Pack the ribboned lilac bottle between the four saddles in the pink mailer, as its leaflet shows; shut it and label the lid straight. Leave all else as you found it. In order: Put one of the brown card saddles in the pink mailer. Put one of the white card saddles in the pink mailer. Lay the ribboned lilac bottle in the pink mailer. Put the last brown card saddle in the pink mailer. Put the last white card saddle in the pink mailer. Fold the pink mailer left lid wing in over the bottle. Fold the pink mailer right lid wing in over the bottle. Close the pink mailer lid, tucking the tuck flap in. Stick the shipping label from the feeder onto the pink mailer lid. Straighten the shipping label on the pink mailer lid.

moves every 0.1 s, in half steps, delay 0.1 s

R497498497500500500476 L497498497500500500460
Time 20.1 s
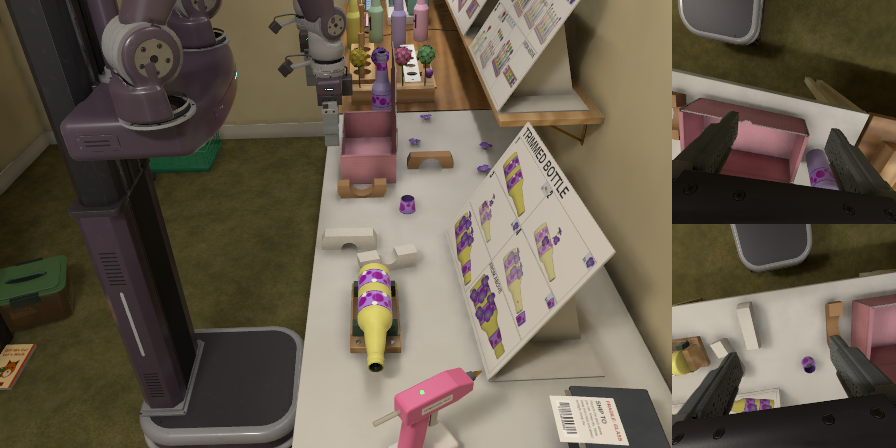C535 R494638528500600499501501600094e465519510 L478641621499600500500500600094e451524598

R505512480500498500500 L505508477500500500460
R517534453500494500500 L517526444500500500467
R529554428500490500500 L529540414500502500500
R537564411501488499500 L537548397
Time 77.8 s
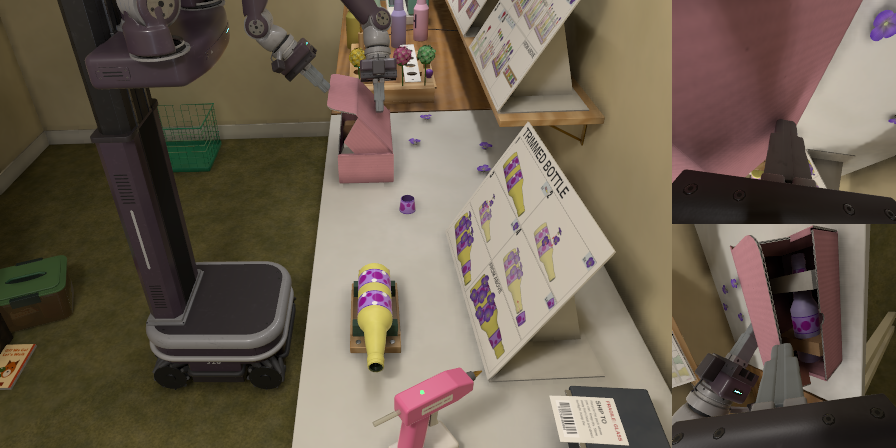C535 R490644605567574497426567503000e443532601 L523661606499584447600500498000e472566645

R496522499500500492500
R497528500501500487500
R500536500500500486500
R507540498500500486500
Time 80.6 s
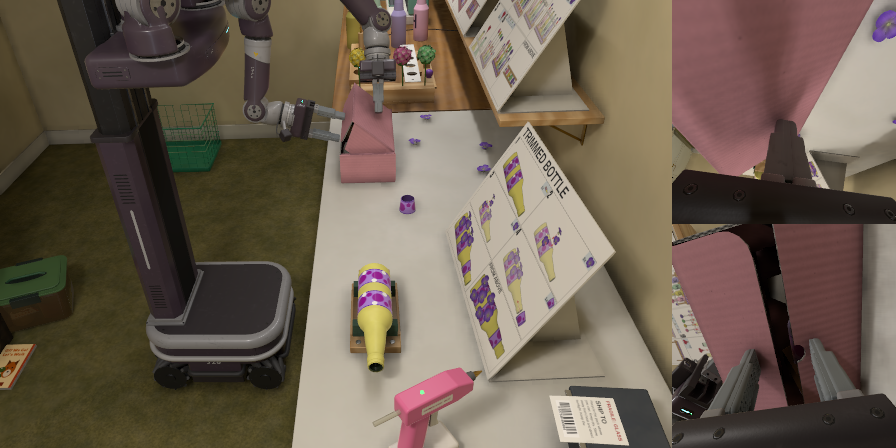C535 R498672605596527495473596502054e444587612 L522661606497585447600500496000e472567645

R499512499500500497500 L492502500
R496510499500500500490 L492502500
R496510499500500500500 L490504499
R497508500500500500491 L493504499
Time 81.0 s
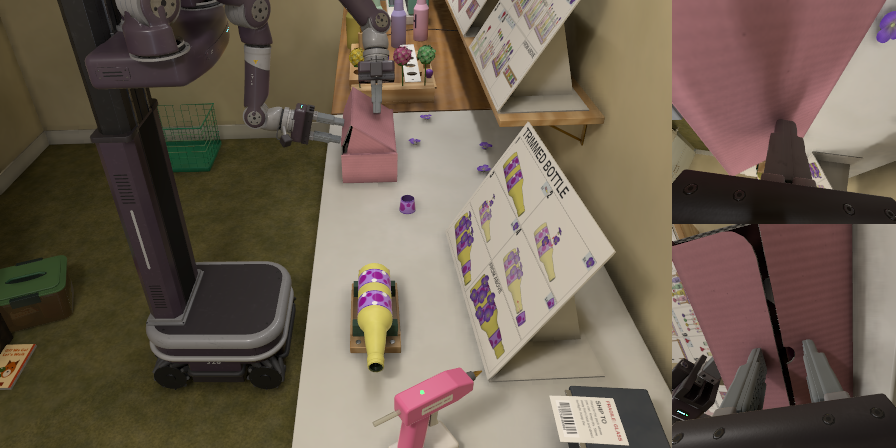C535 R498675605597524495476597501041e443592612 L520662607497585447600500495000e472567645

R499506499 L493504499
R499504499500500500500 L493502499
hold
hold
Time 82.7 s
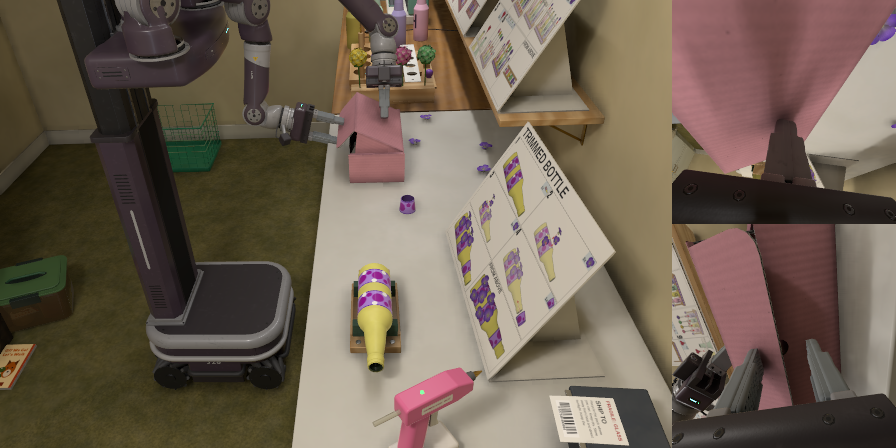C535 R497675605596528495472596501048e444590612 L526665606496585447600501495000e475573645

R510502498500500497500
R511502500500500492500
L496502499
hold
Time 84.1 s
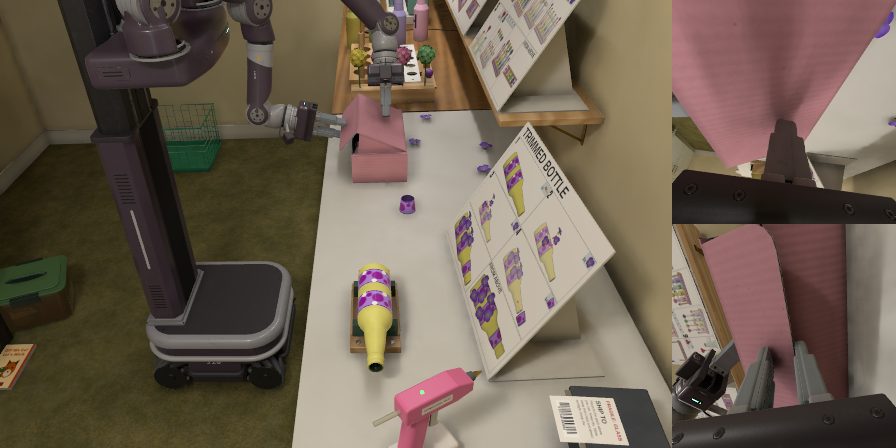C535 R500673605597525495475597501025e445590611 L527664606497585447600500495000e475573645

R501480499 L504494498
R504480498500500500496 L503494497
R504482498
R507484498
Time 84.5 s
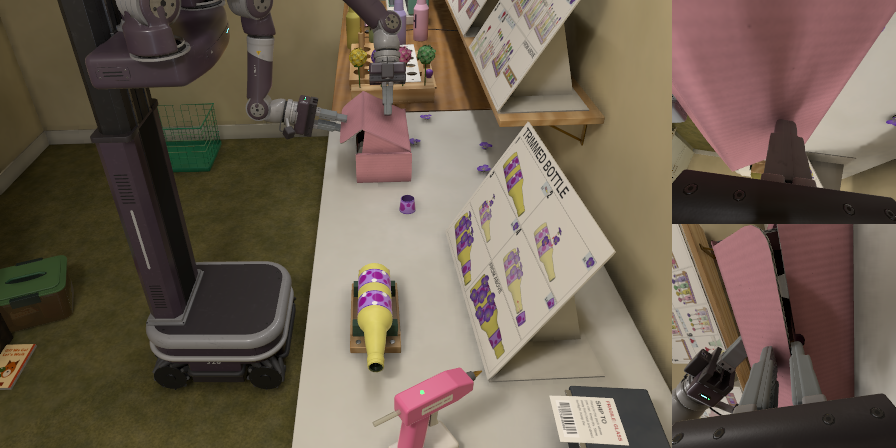C535 R501669605597525495475597501018e445586611 L528663606497585447600501495000e475573645

R507484498
R507486498 L497500500
hold
hold
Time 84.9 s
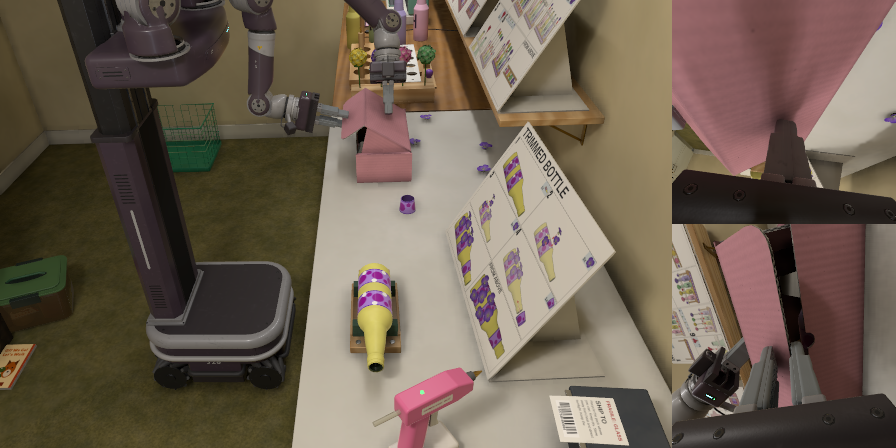C535 R502666605597525495475597501017e447583611 L528662606497585447600500495000e475572645

hold
R504494498 L496502499
R506492500 L497500500
R508488500 L499500499e507498501
R510486498 L500498500
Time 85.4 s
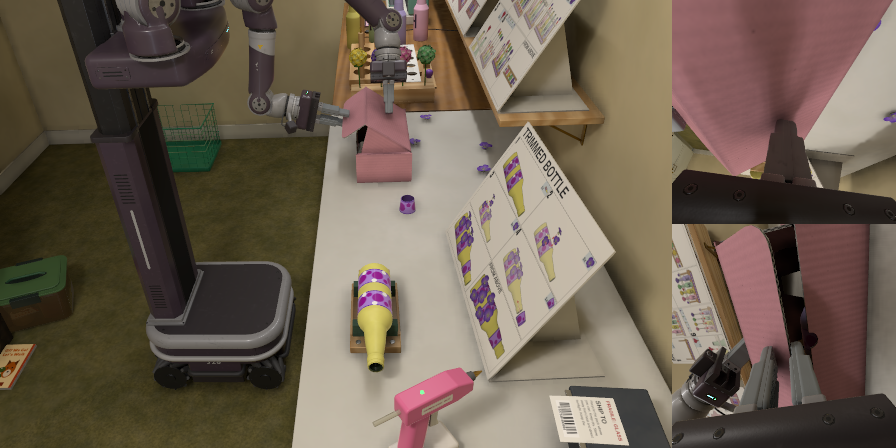C535 R502665605597525495475597501017e447582611 L529662606497585447600500495000e476572645

R511486500 L500498500
R510488498 L499500499
L497500500
hold
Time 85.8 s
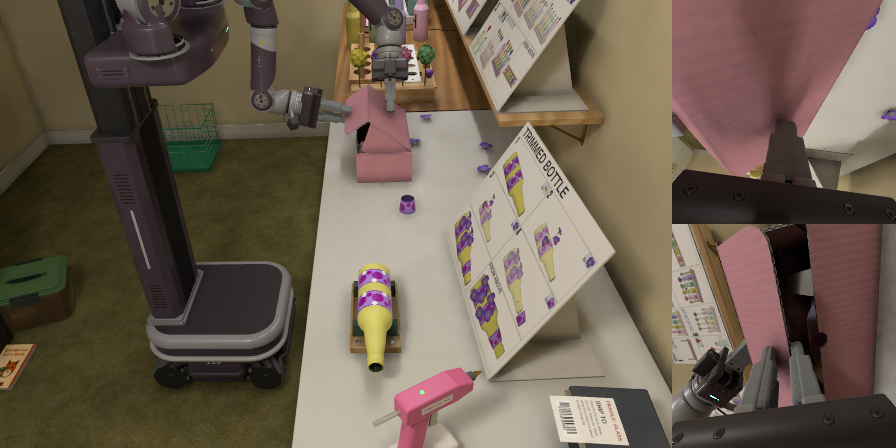C535 R504663605597525495475597501017e448580610 L530661606497585447600500495000e476571645

R503498500
hold
R503498500500500500503
R503502500
R501506501500498500504
R501510501501498501500
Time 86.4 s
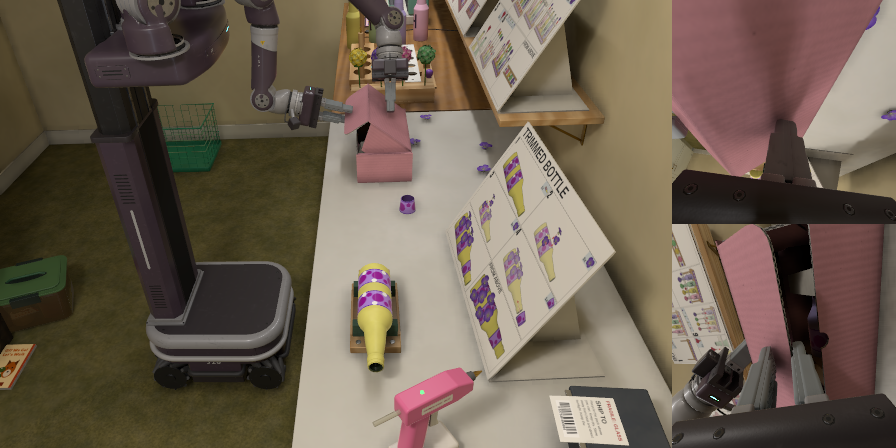C535 R504663605597525495475597501021e448580610 L530661606497585447600500495000e476571645

R503512500500500503503 L494502500
R503512500500500503500
R504512498500500503503 L496502499
R506514500
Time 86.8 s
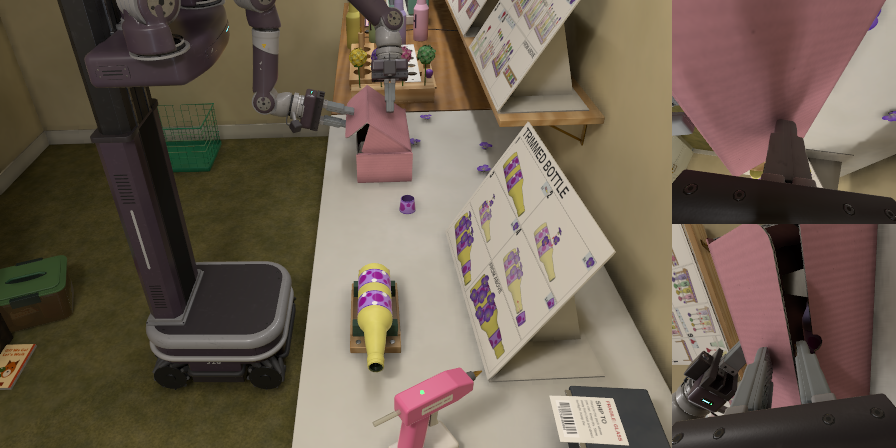C535 R505666605596526496474596501028e449582609 L529661606497585447600500495000e476571645

R506514500500500503504 L496502499
R507512498
R507510498500500503503 L497500500
R507510498 L497500500
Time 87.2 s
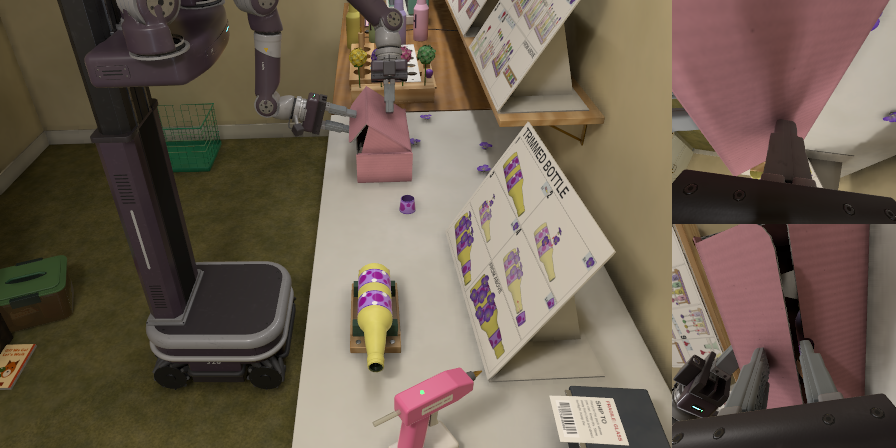C535 R506669605596528496472596501035e450584608 L529661606497585447600500495000e476571645

R506510500500500503503
R506510500500500503500
R507508498500500503504
R506508497500500503500
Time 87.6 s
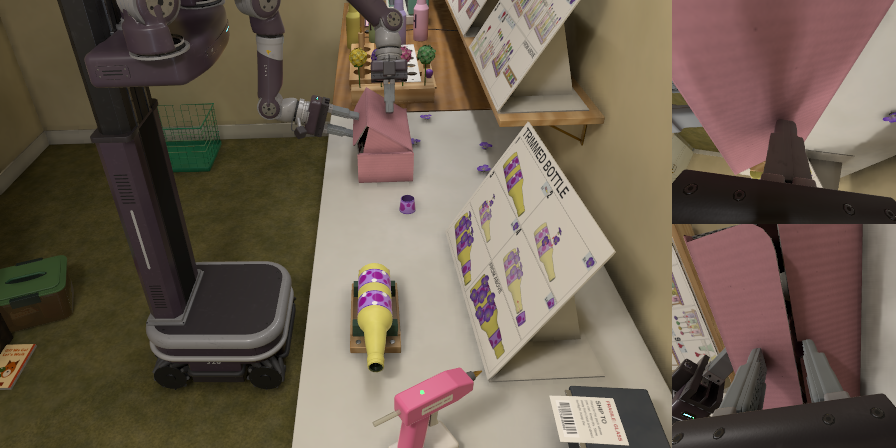C535 R508671605596529496471596501041e451585608 L529662606497585447600500495000e476571645

R506506500500500503500 L496500499
hold
hold
hold
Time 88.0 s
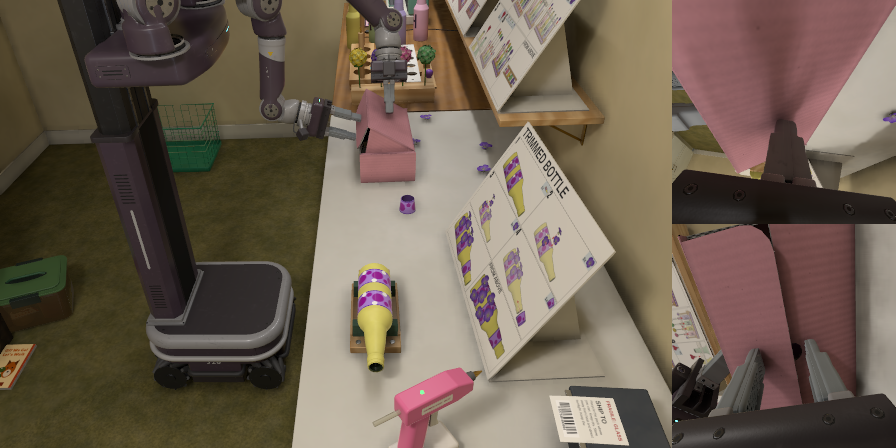C535 R509672605595530496470595501045e451586607 L529662606497585447600500495000e476571645

R503492497501500499500
R501486496500498497489
R494486495500498503500 L496500499
R486488498500500511486
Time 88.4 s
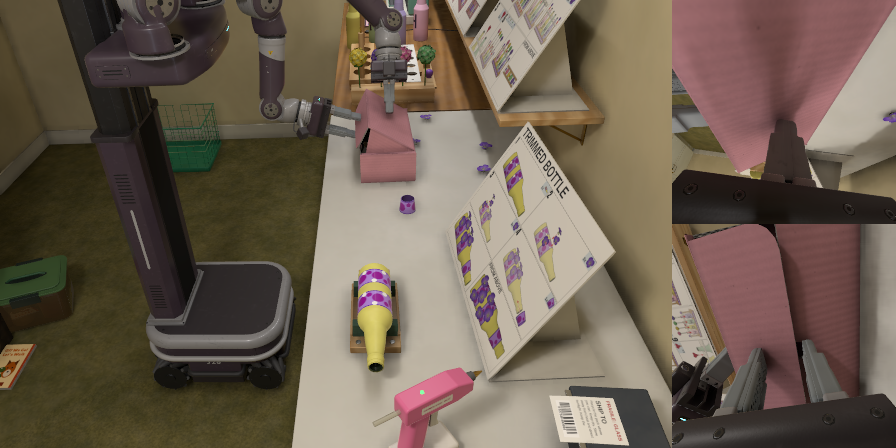C535 R509671604595530497470596501034e452585606 L529662606497585447600500495000e476571645

R480488498499500513500
R483482500500500511492 L497500500
R484478499500500508500 L499496499
R490472502500500508493 L499496499
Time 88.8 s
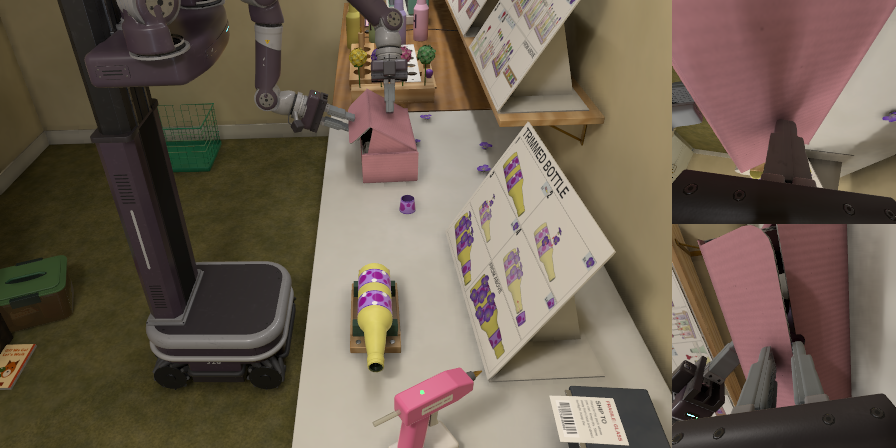C535 R505668604592538498462593501019e451578607 L529661606497585447600500495000e476571645

R494468500500500517500 L501494499
R500468500501502528500 L501494499
R506468500501502531500 L503494500
R506472500501500525500 L501494499
